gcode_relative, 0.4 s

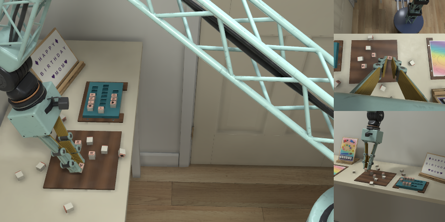R 665 -356 69, -33 5 -94, 15 99 -1, 17. Base. Camera 406 424 1035, 1 -71 -70, -100 -2 1

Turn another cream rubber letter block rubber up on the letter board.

G91 G1 X-13.6 Y-8.3 Z-0.9 A1.9 B10.0 C-11.7 S9.0
